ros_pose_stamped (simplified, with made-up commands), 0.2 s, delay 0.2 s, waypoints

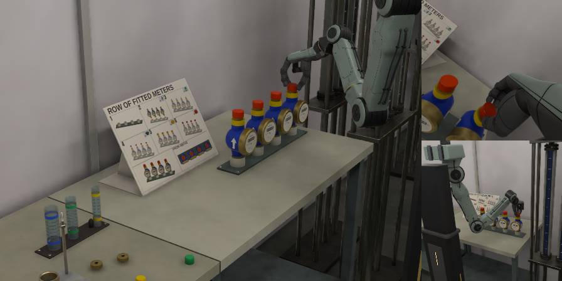R 539 -241 208, 19 0 -98, 98 -1 19, 31, tips 20 30 148, 32 80 150, 8 79 149, -14 51 68. Base. Camera -606 1950 941, 53 -76 -37, -82 -57 0
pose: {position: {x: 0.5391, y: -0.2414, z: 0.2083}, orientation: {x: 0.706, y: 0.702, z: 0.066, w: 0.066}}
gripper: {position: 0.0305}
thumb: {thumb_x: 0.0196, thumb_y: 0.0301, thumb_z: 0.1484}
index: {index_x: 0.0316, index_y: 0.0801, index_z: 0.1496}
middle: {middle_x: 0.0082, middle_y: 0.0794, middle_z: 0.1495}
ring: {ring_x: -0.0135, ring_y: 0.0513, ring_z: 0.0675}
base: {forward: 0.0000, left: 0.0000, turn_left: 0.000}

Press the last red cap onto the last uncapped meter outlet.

pose: {position: {x: 0.5386, y: -0.2412, z: 0.1983}, orientation: {x: 0.703, y: 0.705, z: 0.068, w: 0.064}}
gripper: {position: 0.0164}
thumb: {thumb_x: 0.0236, thumb_y: 0.0670, thumb_z: 0.1354}
index: {index_x: 0.0286, index_y: 0.0624, index_z: 0.1438}
middle: {middle_x: 0.0076, middle_y: 0.0624, middle_z: 0.1425}
ring: {ring_x: -0.0135, ring_y: 0.0507, ring_z: 0.0677}
